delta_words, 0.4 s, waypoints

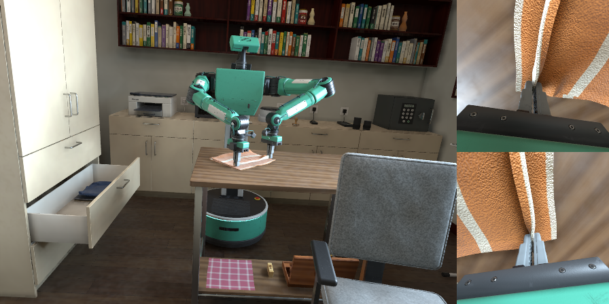R 69 446 1447, 0 100 0, 69 0 -72, 5. L 262 444 1625, -1 100 -1, -70 0 72, 4. Base. Camera 909, 2 26 97, 100 -6 0

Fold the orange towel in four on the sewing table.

R right 5 near 6 tipnear 1 tipright 1 open 14 L right 7 down 1 near 6 tipaway 0 open 16 B500500500
